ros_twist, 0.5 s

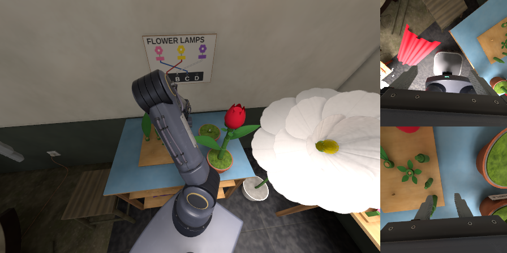R 346 -458 171, 0 0 -100, -78 -62 0, 46. L 432 109 537, 0 0 -100, 0 -100 0, 110. Base. Head -55 48. Camera 18 -65 804, 38 -55 -75, -82 -57 0

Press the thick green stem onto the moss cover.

right_twist: {linear: {x: -0.014, y: 0.149, z: -0.037}, angular: {x: 0.00, y: 0.01, z: 0.54}}
right_gripper: {position: 0.046}
left_twist: {linear: {x: 0.000, y: 0.001, z: 0.000}, angular: {x: 0.00, y: 0.00, z: 0.00}}
left_gripper: {position: 0.110}
cmd_vel: {linear: {x: 0.000, y: 0.000}, angular: {z: 0.000}}
head: {pan: 0.00, tilt: 0.00}
